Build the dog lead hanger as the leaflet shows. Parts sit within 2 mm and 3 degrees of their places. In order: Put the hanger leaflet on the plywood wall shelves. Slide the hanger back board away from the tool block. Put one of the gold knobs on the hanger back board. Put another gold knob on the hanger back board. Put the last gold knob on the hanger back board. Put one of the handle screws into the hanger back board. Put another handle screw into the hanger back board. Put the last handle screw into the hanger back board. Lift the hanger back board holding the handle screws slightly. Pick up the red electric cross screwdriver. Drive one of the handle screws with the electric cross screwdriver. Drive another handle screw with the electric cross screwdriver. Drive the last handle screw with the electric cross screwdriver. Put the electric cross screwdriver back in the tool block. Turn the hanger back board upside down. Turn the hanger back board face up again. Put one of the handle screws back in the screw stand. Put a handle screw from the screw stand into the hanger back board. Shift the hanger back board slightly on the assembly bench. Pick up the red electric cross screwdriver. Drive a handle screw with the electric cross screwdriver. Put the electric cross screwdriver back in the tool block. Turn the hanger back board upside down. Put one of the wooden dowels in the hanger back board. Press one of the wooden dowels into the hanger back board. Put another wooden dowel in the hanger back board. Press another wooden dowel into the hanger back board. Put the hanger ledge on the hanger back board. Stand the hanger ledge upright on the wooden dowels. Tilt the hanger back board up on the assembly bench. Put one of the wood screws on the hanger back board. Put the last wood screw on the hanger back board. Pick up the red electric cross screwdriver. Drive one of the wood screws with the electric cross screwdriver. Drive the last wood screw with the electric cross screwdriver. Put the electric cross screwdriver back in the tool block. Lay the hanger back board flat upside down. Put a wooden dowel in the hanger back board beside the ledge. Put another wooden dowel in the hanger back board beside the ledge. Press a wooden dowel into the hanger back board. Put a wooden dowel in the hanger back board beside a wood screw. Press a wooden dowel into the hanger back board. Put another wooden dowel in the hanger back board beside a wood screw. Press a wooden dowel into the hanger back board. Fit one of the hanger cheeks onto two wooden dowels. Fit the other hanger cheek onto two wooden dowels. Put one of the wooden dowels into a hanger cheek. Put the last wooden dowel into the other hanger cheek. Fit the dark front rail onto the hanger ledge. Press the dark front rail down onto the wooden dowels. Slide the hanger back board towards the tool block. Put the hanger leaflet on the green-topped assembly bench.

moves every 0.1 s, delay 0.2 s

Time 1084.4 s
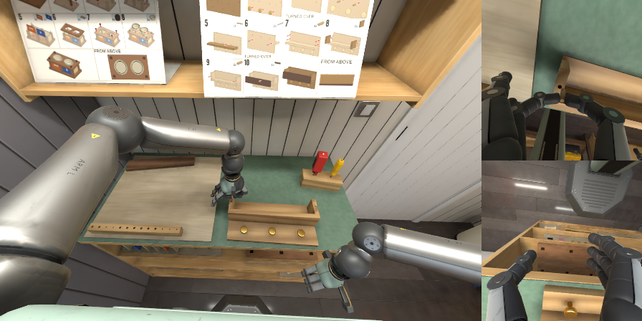C547 R571684276500600500401500485083t500449645i523550647m500549647r477550647e634582253 L489663346496600499599504513004t500512629i523417643m500491630r477418642e433555321 E502547

hold
hold
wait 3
Li500501500m500505497r500500501
hold
hold
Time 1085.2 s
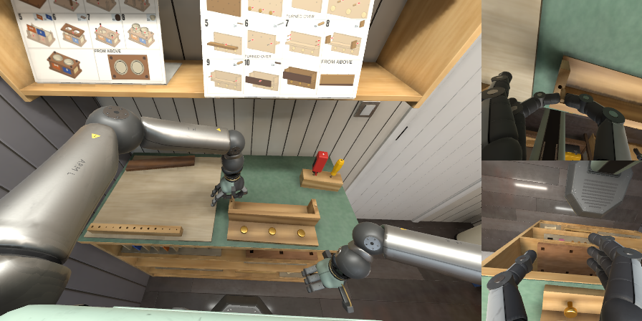C547 R571684276500600500401500485083t500449645i523550647m500549647r477550647e635582253 L489663346496600499599504513004t500512629i523417643m500491630r477418642e433555321 E502547

hold
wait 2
L497500499
hold
hold
L499499499
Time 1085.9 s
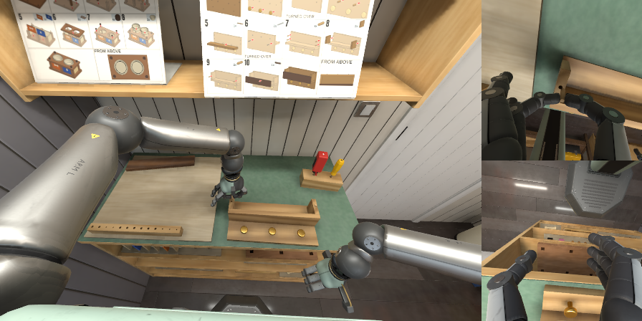C547 R571684276500600500401500485083t500449645i523550647m500549647r477550647e634582253 L489663346496600499599504513004t500512629i523418643m500491630r477418643e433555321 E502547

hold
hold
L497501500
L495503500499500501500
L495503500
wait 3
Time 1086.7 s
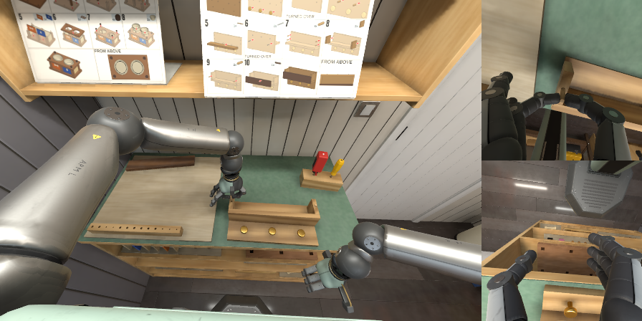C547 R571684276500600500401500485083t500449645i523550647m500549647r477550647e634582253 L487664347495600498599505513004t500512629i523418643m500491630r477418643e433556321 E502547

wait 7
L499500498
L500501498
L500501498
L499501498
L499502498
L499503498
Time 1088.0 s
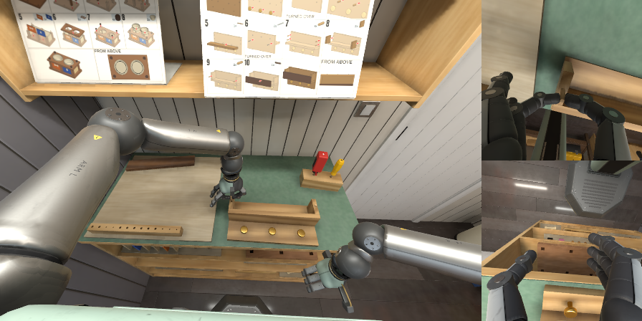C547 R571684276500600500401500485083t500449645i523550647m500549647r477550647e634582253 L488665346495600498599505513004t500512629i523418643m500491630r477418643e434556321 E502547

hold
hold
L499499499
hold
hold
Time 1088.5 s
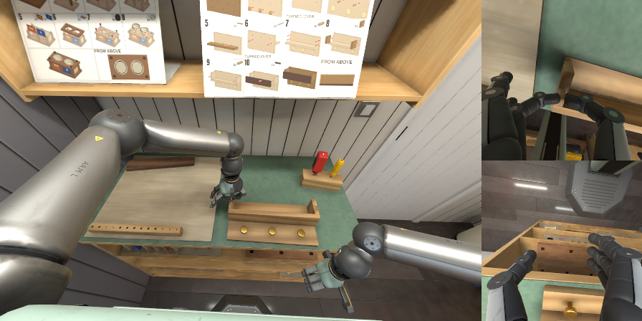C547 R571684276500600500401500485083t500449645i523550647m500549647r477550647e634582253 L488666346495600498599505513004t500512629i523418643m500491630r477418643e434557321 E502547

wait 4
L499500499
L498501499
hold
hold
L499500499
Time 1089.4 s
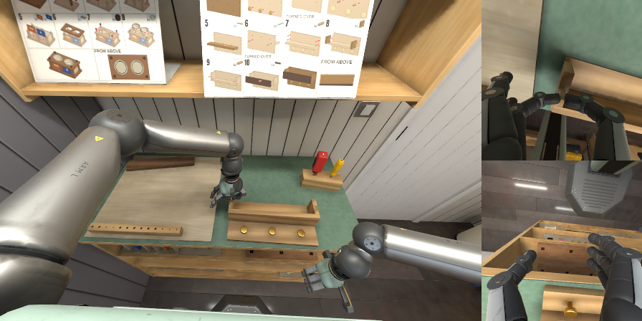C547 R571684276500600500401500485083t500449645i523550647m500549647r477550647e634582253 L487666346495600498599505513003t500512628i523418643m500491630r477418643e434557321 E502547

hold
Lt500499500m500504498
Lm500501499
Lt500501500m500499500
hold
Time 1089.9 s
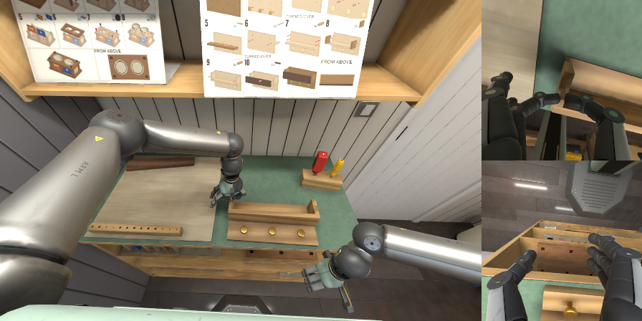C547 R571684276500600500401500485083t500449645i523550647m500549647r477550647e634582253 L488666346495600498599505513004t500512629i523418643m500491630r477418643e433557321 E502547

Lt500501500m500499500
Lt500502500m500499500
Lt500504500m500497500
hold
Lt500502500i500493496m500497500r500493496
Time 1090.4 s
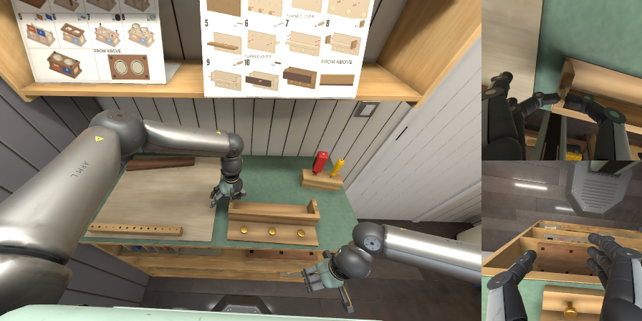C547 R571684276500600500401500485083t500449645i523550647m500549647r477550647e634582253 L487666346495600498599505513007t500514629i523418643m500489630r477418643e434557321 E502547

Li500486492r500487492
Li500484490m500498500r500487491
Li500487491r500489492
Li500492494r500491493
hold
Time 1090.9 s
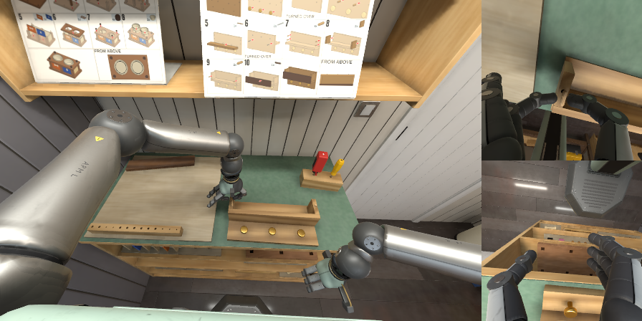C547 R571684276500600500401500485083t500449645i523550647m500549647r477550647e634582253 L488666346495600498599505513013t500517629i523404635m500486630r477406636e434557321 E502547

Li500498498r500496497
Li500498498
Lr500499499
Li500497497
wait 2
L500501497500503499500
L500502496501505498500
L500503496501505498500i500496497
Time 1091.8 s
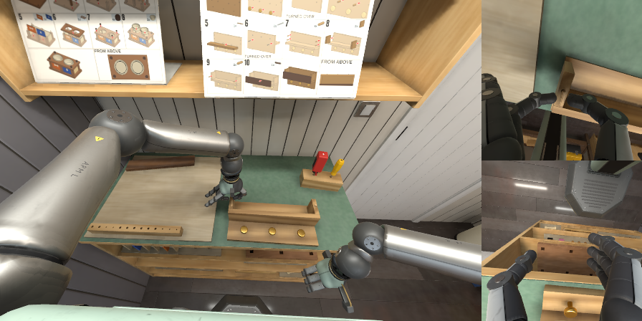C547 R571684276500600500401500485083t500449645i523550647m500549647r477550647e634582253 L488666346495600498599505513014t500517629i523400631m500485630r477399630e434557321 E502547

L500504496501503499500
L499504498i500498498
L499504499
hold
hold
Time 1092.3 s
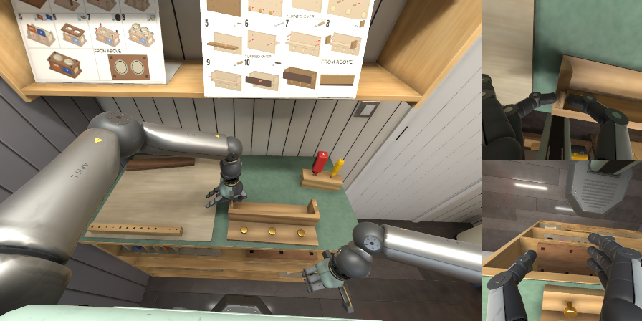C547 R571684276500600500401500485083t500449645i523550647m500549647r477550647e635582253 L488669345497600500600503506014t500517629i523397629m500485630r477399630e433558321 E502547

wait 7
L499501499
hold
L500501498
hold
hold
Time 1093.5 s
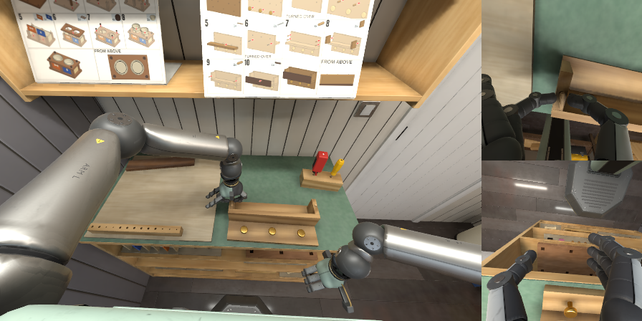C547 R571684276500600500401500485083t500449645i523550647m500549647r477550647e634582253 L488670345497600500600503506014t500517629i523397629m500485630r477399630e433559321 E502547

hold
Lt500497500m500503500
Lt500495500m500505500
hold
Lt500496500m500505500
Lt500496500m500505500
Lm500505500
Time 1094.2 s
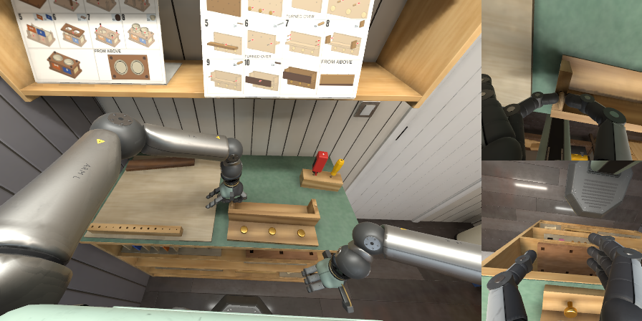C547 R571684276500600500401500485083t500449645i523550647m500549647r477550647e634582253 L488670345497600500600503506008t500514629i523397629m500488630r477399630e433559321 E502547

Lt500501500m500501500
Lt500499498i500503503m500504497r500501500
Li500506505r500504503
Lt500496498i500506505m500505497r500506505
Lt500497499i500506505r500504503
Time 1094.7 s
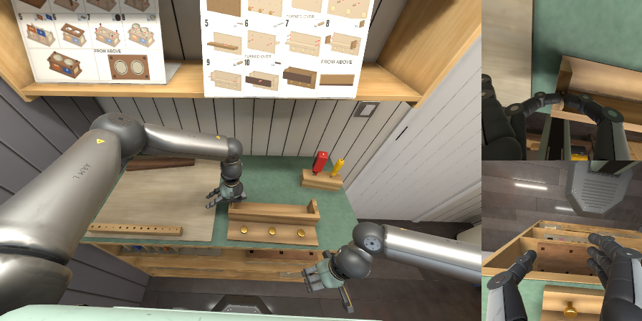C547 R571684276500600500401500485083t500449645i523550647m500549647r477550647e634582253 L488670345497600500600503506003t500512629i523397629m500491631r477399630e433559321 E502547

Li500506505r500502502
Li500506505r500501501
hold
hold
hold
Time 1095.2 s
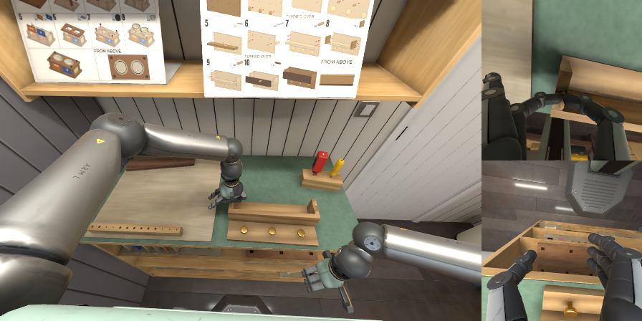C547 R571684276500600500401500485083t500449645i523550647m500549647r477550647e634582253 L488670345497600500600503506002t500512629i523405636m500492630r477408638e433559321 E502547

hold
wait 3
L498498499
L497497499
hold
L498497500
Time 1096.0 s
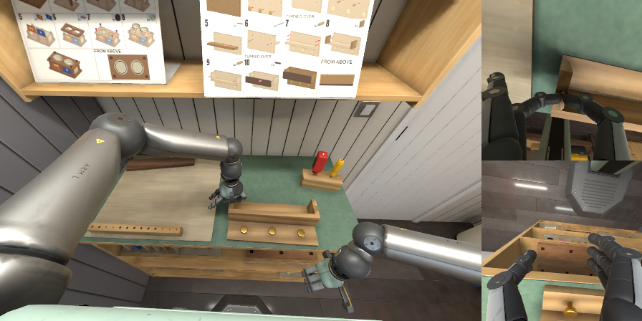C547 R571684276500600500401500485083t500449645i523550647m500549647r477550647e634582253 L488669345497600500600503506002t500512629i523409639m500492630r477408638e433559321 E502547

hold
L499498499
hold
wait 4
L498490499
L496480499
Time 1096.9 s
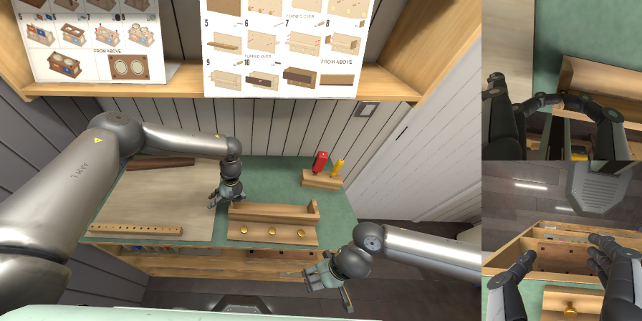C547 R571684276500600500401500485083t500449645i523550647m500549647r477550647e634582253 L488669345497600500600503506002t500512629i523409639m500492630r477408638e432558321 E502547

L489476500
L482478499500500499500
L478480500499495497500
L479483500499490495500
L484489500498486494500
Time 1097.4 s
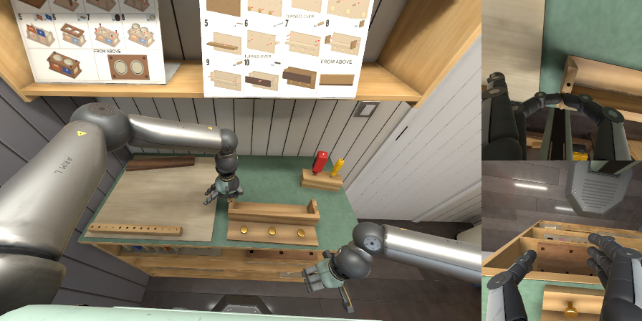C547 R571684276500600500401500485083t500449645i523550647m500549647r477550647e634582253 L484660345498600500600502507002t500512629i523409639m500492630r477408638e426552320 E502547

L492495499498484493500
L496497499497483492500
L496496499497483493500
L495496499497483493500
L495497499497483493500
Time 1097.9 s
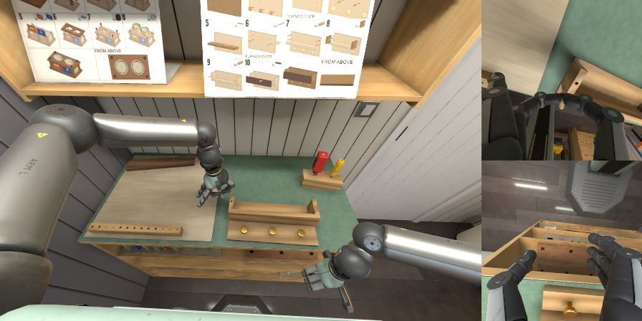C547 R571684276500600500401500485083t500449645i523550647m500549647r477550647e635582253 L478655345510599497594492532002t500512629i523409639m500492630r477408638e411552317 E502547

L495497499496483493500
L496496499495483492500
L496496499495482492500
L495497499495483493500
L496497500495483493500
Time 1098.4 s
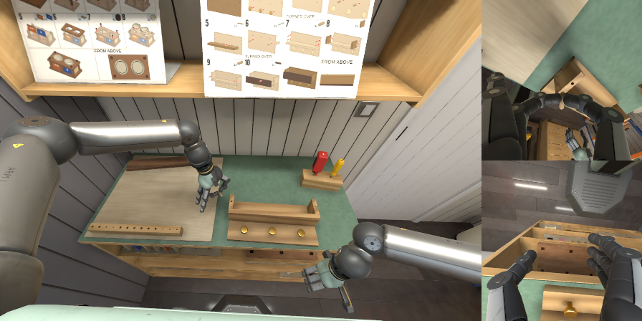C547 R571684276500600500401500485083t500449645i523550647m500549647r477550647e635582253 L476653346522597496580484558002t500512629i523409639m500492630r477408638e401556312 E502547

L497497499494483493500
L497497499494484493500
L496497499494484494500e488505491
L496497499493484494500e490504493
L498497499493484493500
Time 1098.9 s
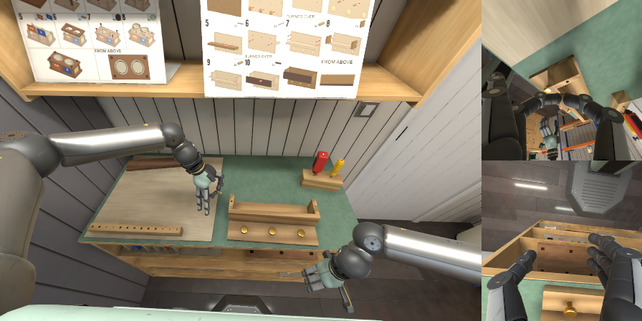C547 R571684276500600500401500485083t500449645i523550647m500549647r477550647e635582253 L475652346538593496552483584002t500512629i523409639m500492630r477408638e392561306 E502547

L497497499493484493500
L497496499492484493500
L497498499492484494500
L497498500492484494500
L498498499491485493500
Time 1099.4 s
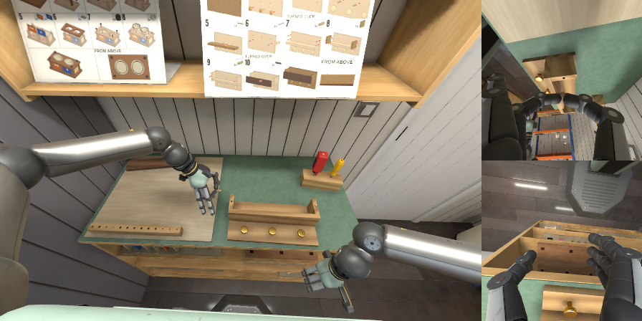C547 R571684276500600500401500485083t500449645i523550647m500549647r477550647e635582253 L474650346550587496522491597002t500512629i523409639m500492630r477408638e385564301 E502547

L498498499491484493500
L498498499491485494500
L498498498491485493500
L498497499491485493500
L498498499491485494500
